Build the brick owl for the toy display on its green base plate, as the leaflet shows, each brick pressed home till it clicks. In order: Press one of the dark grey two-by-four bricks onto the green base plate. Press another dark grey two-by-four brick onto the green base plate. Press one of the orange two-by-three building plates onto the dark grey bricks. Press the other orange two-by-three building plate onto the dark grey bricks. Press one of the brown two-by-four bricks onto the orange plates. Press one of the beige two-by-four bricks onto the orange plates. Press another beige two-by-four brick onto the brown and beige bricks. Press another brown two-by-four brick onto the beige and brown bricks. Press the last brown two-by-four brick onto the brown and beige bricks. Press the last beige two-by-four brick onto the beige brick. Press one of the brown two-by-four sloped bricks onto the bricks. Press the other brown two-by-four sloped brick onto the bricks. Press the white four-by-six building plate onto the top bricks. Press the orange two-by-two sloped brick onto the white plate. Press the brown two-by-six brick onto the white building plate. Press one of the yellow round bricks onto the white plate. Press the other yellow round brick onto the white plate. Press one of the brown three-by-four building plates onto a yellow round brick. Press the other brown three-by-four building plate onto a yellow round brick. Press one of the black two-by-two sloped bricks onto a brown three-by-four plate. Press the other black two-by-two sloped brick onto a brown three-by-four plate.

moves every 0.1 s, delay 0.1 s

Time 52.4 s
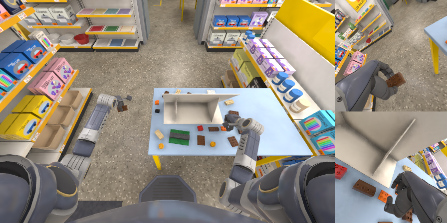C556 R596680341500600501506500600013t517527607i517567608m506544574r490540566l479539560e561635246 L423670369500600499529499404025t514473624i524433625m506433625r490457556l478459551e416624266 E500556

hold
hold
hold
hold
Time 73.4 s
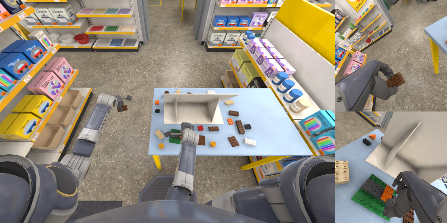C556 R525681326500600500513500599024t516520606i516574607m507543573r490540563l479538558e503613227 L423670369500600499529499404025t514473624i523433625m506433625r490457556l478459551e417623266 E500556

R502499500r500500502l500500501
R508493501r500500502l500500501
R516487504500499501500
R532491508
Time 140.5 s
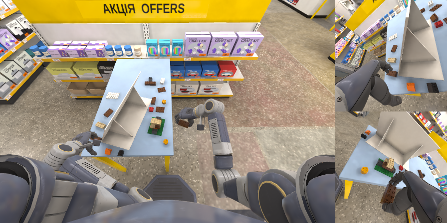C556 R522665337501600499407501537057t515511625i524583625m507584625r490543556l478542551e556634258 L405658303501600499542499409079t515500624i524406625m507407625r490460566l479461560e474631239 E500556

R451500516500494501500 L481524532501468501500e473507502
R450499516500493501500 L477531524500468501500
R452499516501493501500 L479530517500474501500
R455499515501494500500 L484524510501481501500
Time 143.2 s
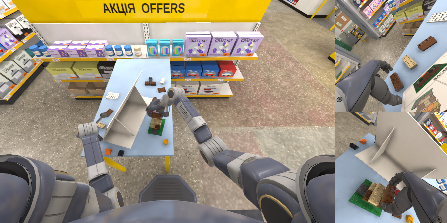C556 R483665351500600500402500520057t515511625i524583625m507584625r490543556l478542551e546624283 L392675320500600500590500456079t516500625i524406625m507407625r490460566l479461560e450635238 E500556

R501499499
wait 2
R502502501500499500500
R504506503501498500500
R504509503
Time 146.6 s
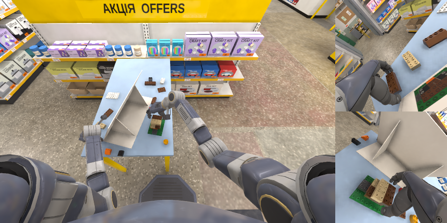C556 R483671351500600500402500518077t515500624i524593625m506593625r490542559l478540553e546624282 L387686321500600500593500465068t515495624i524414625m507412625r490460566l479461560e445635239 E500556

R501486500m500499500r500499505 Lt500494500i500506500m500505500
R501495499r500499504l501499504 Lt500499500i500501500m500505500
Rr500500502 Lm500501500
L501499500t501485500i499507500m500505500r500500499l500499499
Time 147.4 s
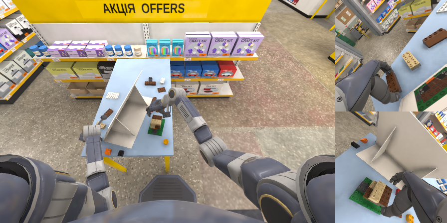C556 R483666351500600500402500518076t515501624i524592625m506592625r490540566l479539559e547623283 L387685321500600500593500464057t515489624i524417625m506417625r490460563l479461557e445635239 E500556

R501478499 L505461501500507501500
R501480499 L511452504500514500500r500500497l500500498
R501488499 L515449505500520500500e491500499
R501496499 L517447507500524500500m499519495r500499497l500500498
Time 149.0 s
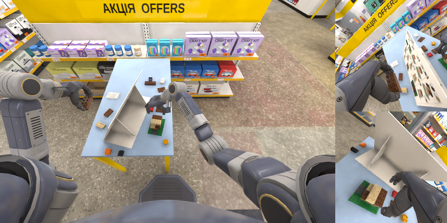C556 R484657351500600500402500518076t515501624i524592625m506592625r490540566l479539559e547622284 L412605332500600500500500400057t515490625i524418625m507417625r490457556l478458551e397612257 E500556

hold
hold
hold
B500500499
B499496489
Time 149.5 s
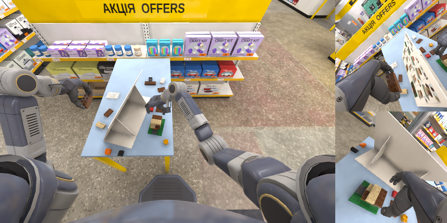C556 R484657351500600500402500518076t515501624i524592625m506592625r490540566l479539559e547622284 L412605333500600500500500400057t515490625i524418625m507417625r490457556l478458551e397612257 E500556

B498490471
B496484455
B495482448
B495482452
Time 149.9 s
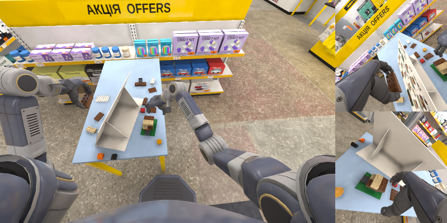C556 R485657351500600500402500518075t515501624i524592625m506592625r490540566l479539559e546622285 L413606333501600500500500400057t515490625i524418625m507417625r490457556l478458551e397612255 E500556

B497487464
B498494482
hold
hold
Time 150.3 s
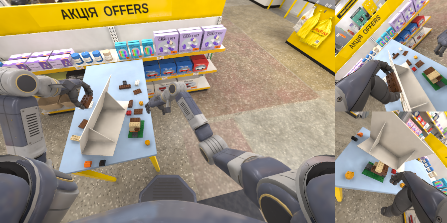C556 R483657351500600500402500518075t515501624i524592625m506592625r490540566l479539559e545622284 L411605333500600500500500400057t515490625i524418625m507417625r490457556l478458551e396612257 E500556

hold
L503499499
hold
hold
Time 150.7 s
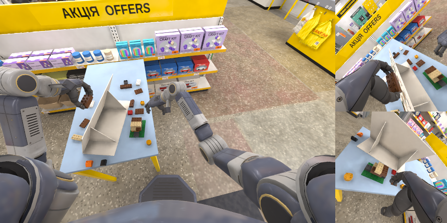C556 R484657351500600500402500518075t515501624i524592625m506592625r490540566l479539559e547622284 L412605333500600500500500400057t515490625i524418625m507417625r490457556l478458551e397612257 E500556

hold
hold
hold
R511500500500502500500 L508499499500492500500
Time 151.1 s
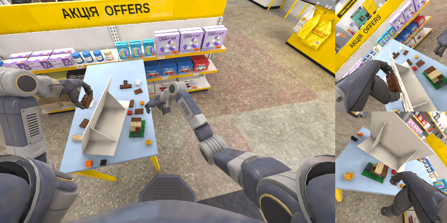C556 R484657351500600500402500518075t515501624i524592625m506592625r490540566l479539559e547622284 L412605333500600500500500400057t515490625i524418625m507417625r490457556l478458551e397612257 E500556

R523500501500504500500 L516499499500484500500
R534500502500505500500 L524499498500476500500
R538501502500506501500 L527499498500471500500
R535501502500506501500 L526498499500472500500e501488528
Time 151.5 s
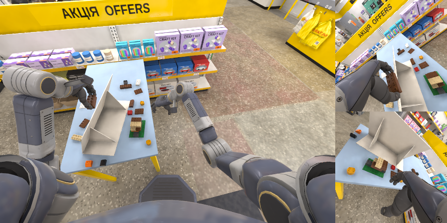C556 R496657352500600500403500525075t515501624i524592625m506592625r490540566l479539559e551625280 L421605332501600500534500406057t515490625i524418625m507417625r490457556l478458551e400612265 E500556

R529501501500505500500 L524498500500475500500e478464524
R525500501500504499500 L522499499500477500500e461434522
R521500500500504499500 L521501498499476500500e464415528
R517500500500503500500 L521501498499474499500e483412535
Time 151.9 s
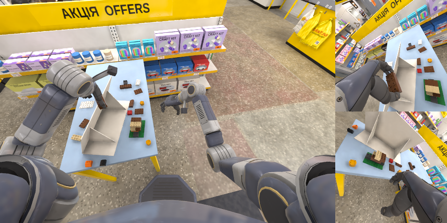C556 R508658353500600500405500532075t515501624i524592625m506592625r490540566l479539559e555627277 L431605332499600500566500425057t515490625i524418625m507417625r490457556l478458551e388587276 E500556

R513500500500502500500 L524505498500472499500e504421540
L528515498500469499500t505461491i497521497e523440544
Re499499501 L527528499500470499500e531462540
L520542499500476500500e528481531
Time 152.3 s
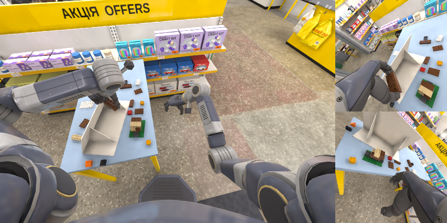C556 R511658353500600500406500534075t515501624i524592625m506592625r490540566l479539559e555628276 L440611332500600499589500455057t516490625i524418625m506417625r490457556l478458551e391563290 E500556

R500500499 L513551498500483500500e526493524
L510553498501487499500e526494521
L509553499501489499500t502461490m500518496e523508519
L509553499500490500500e520527514
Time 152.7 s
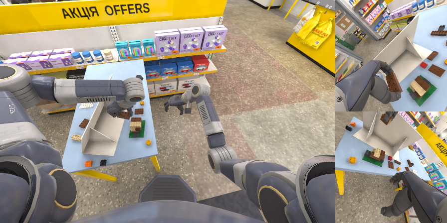C556 R511658353500600500406500534075t515501624i524592625m506592625r490540566l479539559e555627276 L446637332500600500598500482057t517490625i523418625m506418625r490457556l478458551e406559304 E500556

L510553498500490500500e518536510
L509551499500490499500e519537507
L508544499500491500500t500461491e515536502
L506533498500494500500
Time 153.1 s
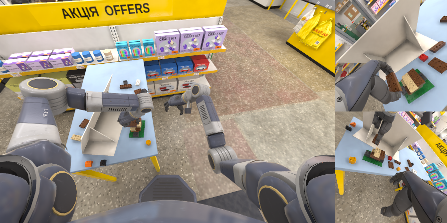C556 R511658353500600500406500534075t515501624i524592625m506592625r490540566l479539559e555627276 L450657332500600500600500495057t517490625i523417625m506417625r490457556l478458551e412571307 E500556

L504521498500496500500
L502509499
L501501499
hold
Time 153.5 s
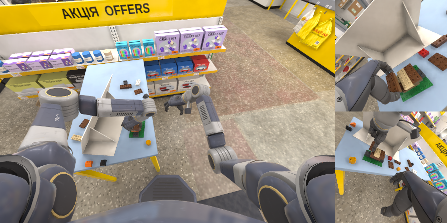C556 R511658353500600500406500534075t515501624i524592625m506592625r490540566l479539559e555628276 L451665332500600499600500500057t514490625i523418625m506417625r490457556l478458551e416580307 E500556

hold
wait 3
L497503500501498500500
L494507500501496499500
L496510499
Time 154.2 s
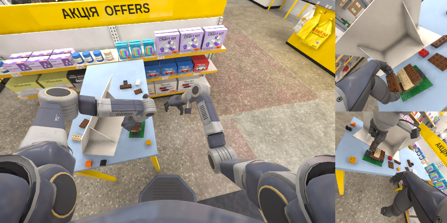C556 R510658353500600500406500534075t515501624i524592625m506592625r490540566l479539559e555627276 L450666332500600500600500502057t514490625i523418625m506417625r490457556l478458551e415581306 E500556

L499512499
L500510501
L500507502
L500505501
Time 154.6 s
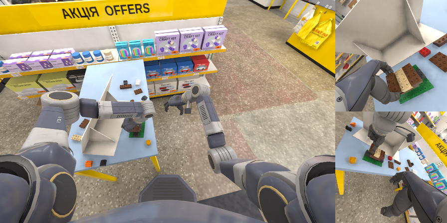C556 R511658353500600500406500534075t515501624i524592625m506592625r490540566l479539559e555627276 L449671333501600500600499504057t514490625i523418625m506417625r490457556l478458551e416584305 E500556

L501503500
L500501500
L499501500
L501501500
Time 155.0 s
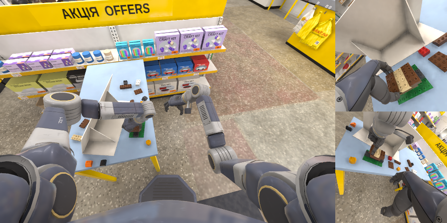C556 R510658353500600500406500534075t515501624i524592625m506592625r490540566l479539559e554628276 L449672333500600500600500504057t514490625i523418625m506417625r490457556l478458551e416584306 E500556

L502502500
L502504499
L501506499499500500500
L501508499498500499500e505502502
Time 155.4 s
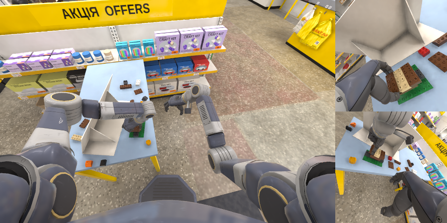C556 R511658353500600500406500534075t515501624i524592625m506592625r490540566l479539559e555628276 L449672333500600500600500504057t514490624i523418625m506417625r490457556l478458551e416585306 E500556

L501511499497500499500
L501514499
L502516498498500499500
hold
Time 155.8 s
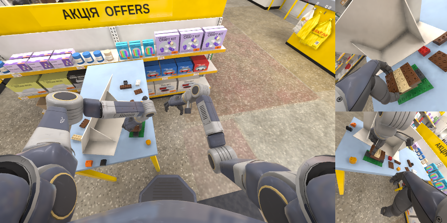C556 R510658354500600500406500534075t515501624i524592625m506592625r490540566l479539559e554628277 L449673334500600497600500504057t513490624i523418625m506417625r490457556l478458551e417585307 E500556

hold
hold
hold
L500506498501501499500t502480498i500511499m500510499
L500503498502501499500t499500500i500501500m500501500
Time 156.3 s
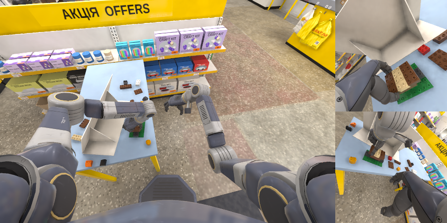C556 R510658354500600500406500534075t515501624i524592625m506592625r490540566l479539559e554627277 L449674334500600497600500504057t513490624i523418625m506417625r490457556l478458551e417585307 E500556

L500500499502500499500t500501500i500498500m500499500
L500497499502500500500t500502500i500497500m500497500
Lt500502500i500496500m500496500
L500495498t501508499i500493500m500492500r500501502l500501501
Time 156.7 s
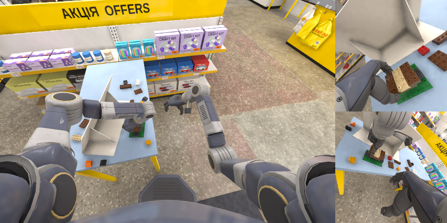C556 R511658353500600500406500534075t515501624i524592625m506592625r490540566l479539559e555627276 L449673333500600500600500504063t513493624i523415625m506415625r490457556l478458551e417585305 E500556

L500484498i500493500m500492500r500504504l501503503
L499472499t502504500i501496500m500496500r500501505l501502505e493484502
L494461499500503500500r500501503l501501503e486473501
L487452498500507500500t501499501r499499505l500500502e478467496
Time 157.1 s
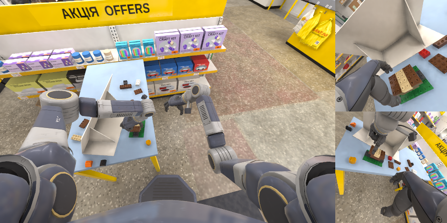C556 R511658353500600500406500534075t515501624i524592625m506592625r490540566l479539559e555628276 L449664333500600500600500503077t514500624i523409625m506407625r490459560l479461555e413577306 E500556

L482448497500510500500l500500502e472463490
L479447496500512500500t500495500i500504500m500504500r500501505l500500504e470460485
Re500500501 L477447496500512500500t500488500i500512500m500512501e472460481
L477448496500512500500i500512500m500512501e473460476
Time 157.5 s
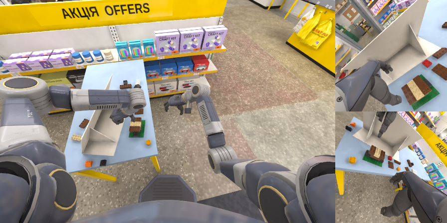C556 R511658353500600500406500534075t515501624i524592625m506592625r490540566l479539559e555627276 L440641332501600501599499487071t515497625i524411625m506410625r490460565l478461558e400560299 E500556

L477448496500513500500t500494500i500505500m500507500e475459471
L476449496500514500500t500491500i500504500m500504499r500500499l501500500e475466465
L469455495500517500500t500499500m500503500r500499500e466485451
L460463494500522500500t500497500e463499437
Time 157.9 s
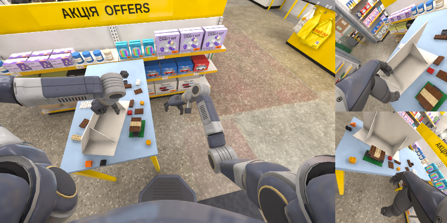C556 R511658353500600500406500534075t515501624i524592625m506592625r490540566l479539559e555627276 L431621331501600501595499470052t515487625i524420625m506420625r490460566l479461559e391547288 E500556

L451476494500526500500t501491499i499506499m500506499r500500499e466501424
L446487493500529501500t500499500i500501500m500501500r500501500e474499414
L444495492500531501500t500501500i500499500m500499500e485503412
L445499492500531500500e496507420
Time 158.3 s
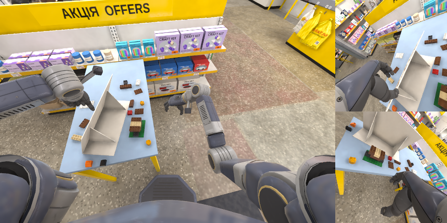C556 R511658353500600500406500534075t515501624i524592625m506592625r490540566l479539559e555627276 L407609328501600499573499432041t515481624i523425625m506424625r490460566l479461559e376546245 E500556

L447505493501529500500e503508434
L450511493501528500500r500499500e508496455
L455524494501524500500e505503473
L461536495501520500500e500523486
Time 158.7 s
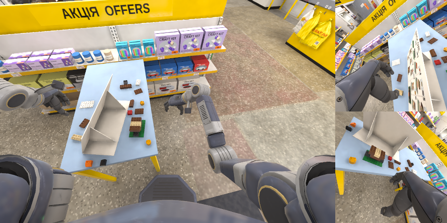C556 R511658354500600500406500534075t515501624i524592625m506592625r490540566l479539559e555627277 L387612326501600499541499409046t515484624i524423625m506422625r490460566l479461559e377546226 E500556

L470547496501516500500e498537494
Re501501501 L478553496500513501500e498541500
L482554496500511501500e499541504
L483553496500510501500
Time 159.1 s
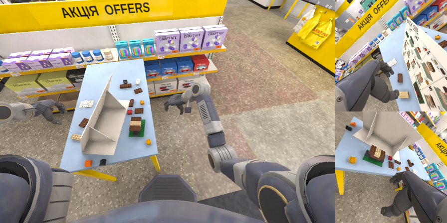C556 R511657354500600500406500534075t515501624i524592625m506592625r490540566l479539559e556627277 L371634324501600499514499401046t515484624i524423625m506422625r490460566l479461559e377564223 E500556

L482554496500510501500
L482553497501511501500
L482551498500511501500e509543514
L483548497500510501500e510537517
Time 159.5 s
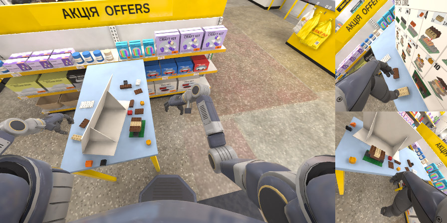C556 R511658353500600500406500534075t515501624i524592625m506592625r490540566l479539559e555628277 L363659323501600500499500400046t515484624i524423625m506422625r490460566l479461559e380585227 E500556

L487539497500508501500e511533517
L491529497500506501500
L495516498
hold
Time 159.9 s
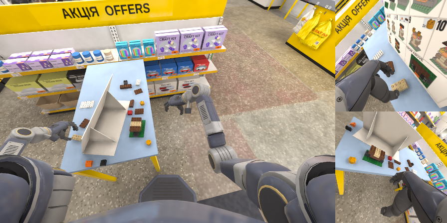C556 R511658353500600500406500534075t515501624i524592625m506592625r490540566l479539559e555627276 L358674322501600499488499401046t515484624i524423625m506422625r490460566l479461559e384595232 E500556

L500499499
hold
hold
hold
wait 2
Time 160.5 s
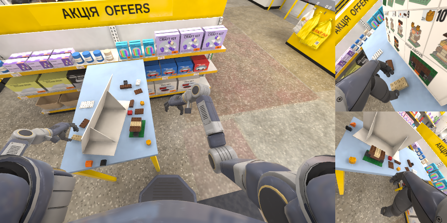C556 R511658353500600500406500534075t515501624i524592625m506592625r490540566l479539559e555627276 L357676322500600499488499401046t515484624i524423625m506422625r490460566l479461559e384596233 E500556

hold
L500506499501504500500
L498513498501507500500
L499517499501506500500
L500518499
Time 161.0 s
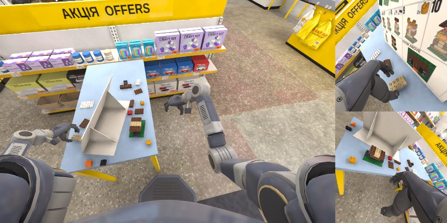C556 R511658353500600500406500534075t515501624i524592625m506592625r490540566l479539559e555627277 L356681322500600500481500402046t515484624i524423625m506422625r490460566l479461559e386600236 E500556

L501514499
L501509499t500496500i500504500m500504500
L501504499t500495500i500505500m500505500
Lt500495500i500505500m500505500
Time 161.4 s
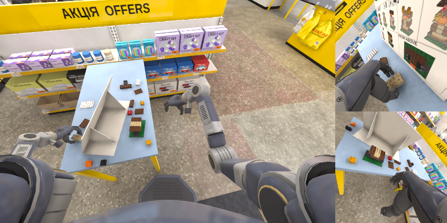C556 R511658353500600500406500534075t515501624i524592625m506592625r490540566l479539559e555627276 L356686322500600501480501402041t515481624i524426625m506425625r490460566l479461559e388603238 E500556

L500499499t500496500i500505500m500505500
Lt500496500i500505500m500505500
Lt500496500i500505500m500505500
Lt500496500i500505500m500505500
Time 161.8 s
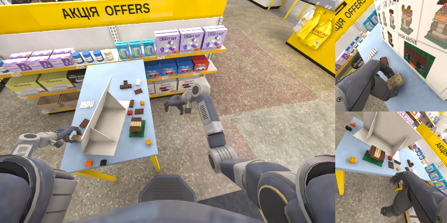C556 R511658353500600500406500534075t515501624i524592625m506592625r490540566l479539559e555627276 L356686322500600501480501402030t515477625i524431625m506431625r490460566l479461559e388603239 E500556

Lt499500500i500505500m500505500
Lt500492498i500503499m500503499
R502499498500501500500 L501497499t502477493i499508497m500508496r500500497l500500498
R510499491500505500500 L501488499t504464487i498514495m499514493
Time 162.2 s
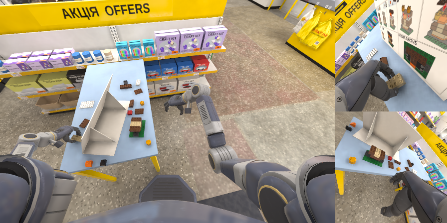C556 R511658353500600500406500534075t515501624i524592625m506592625r490540566l479539559e555628276 L356685322500600501480501402027t515475624i524433625m506433625r490460565l479461559e388602238 E500556

R520499484500509500500 L501478499t504464486i498517495m499516493l500500497e493488492
R529499476500513501500 L501479499i497518494m499517493r500500497e493488493
R535499471500517500500 L501485499m499518493l501499498
R537500470500518500500 L502492499r500500497l501499498
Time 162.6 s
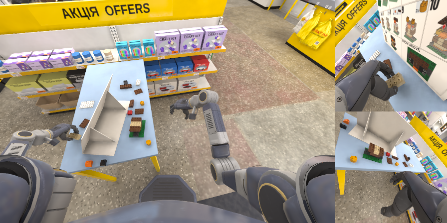C556 R522658344500600500415500552075t515501624i524592625m506592625r490540566l479539559e557633262 L356678322500600501480501402025t515474624i523433625m506433625r491460562l479461556e385598235 E500556

R535499472500517500500 L501497499r499500497l500499498
R528499477499514500500
R521500484499510500500 Lr500499497l500500498
R512500491500505500500
